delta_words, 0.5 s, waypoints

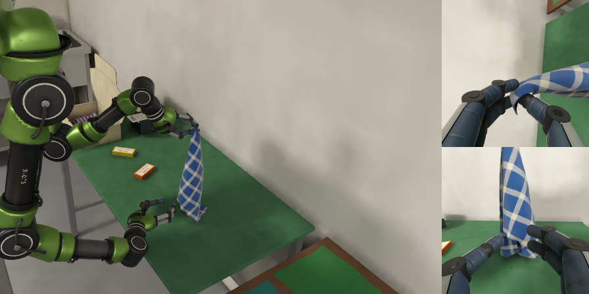R -112 911 1084, 59 0 81, 81 0 -59, 30, tips 0 -24 145, 12 23 146, -12 23 146. L -36 672 1210, 84 41 37, -36 91 -20, 0, tips 0 3 145, 12 -4 147, -12 -2 146. Base. Camera 1071, 4 52 85, 100 -9 0

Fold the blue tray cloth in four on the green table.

R right 5 down 1 near 3 cw 2 open 8t500496500i500504500m500504500 L right 9 near 13 cw 2t500472480i500524487m500522487 B500500500
